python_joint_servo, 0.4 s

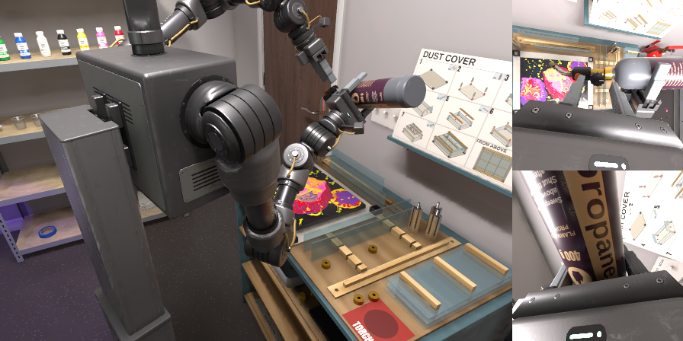R joints 13 -8 -22 119 26 -5 -131, 595 -173 1342, 83 -15 53, 45 -38 -81, 73. L joints 118 10 -94 95 -64 3 -25, 581 -40 1355, 41 -38 -83, -47 -87 16, 46. Torso joints 917. Base. Camera -233 -652 1588, 57 67 -48, 75 -66 -3
right.servo_j([0.234, -0.145, -0.376, 2.069, 0.458, -0.094, -2.292])
right.gripper.move(0.073)
left.servo_j([2.066, 0.173, -1.642, 1.653, -1.118, 0.059, -0.434])
left.gripper.move(0.046)
torso.move(0.917)
base.move(0.000, 0.000, 0.000)

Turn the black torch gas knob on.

right.servo_j([0.236, -0.143, -0.377, 2.077, 0.455, -0.107, -2.303])
right.gripper.move(0.064)
left.servo_j([2.018, 0.150, -1.661, 1.639, -1.095, 0.010, -0.428])
